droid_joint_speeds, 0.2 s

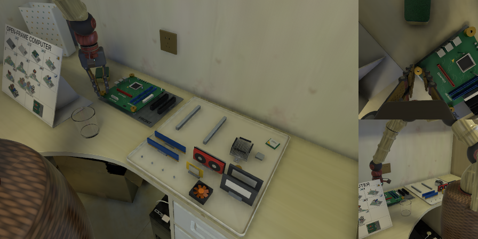R joints -13 40 34 72 0 33 -22, 653 139 831, 0 0 -100, 57 -82 0, 22. Torso joints 313. Base. Camera -2 -407 1379, 70 21 -68, 29 -96 0

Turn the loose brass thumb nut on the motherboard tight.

[0.00, 0.00, 0.00, 0.00, 0.00, 0.00, 0.00, 0.72, 0.000, 0.000, 0.000, 0.00]
